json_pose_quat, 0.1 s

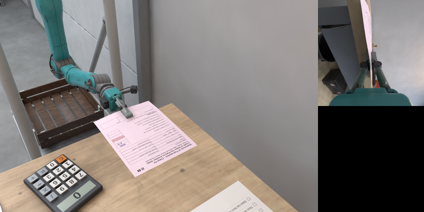R 879 32 902, 100 0 -2, 2 0 100, 1. Camera 1587 -299 1534, -67 43 -61, 55 84 -1
{"arm": {"position": [0.879, 0.032, 0.902], "rotation": [0.496, 0.505, 0.504, 0.495], "gripper": 0.001}}

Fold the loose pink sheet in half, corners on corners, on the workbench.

{"arm": {"position": [0.882, 0.032, 0.911], "rotation": [0.491, 0.510, 0.508, 0.491], "gripper": 0.000}}
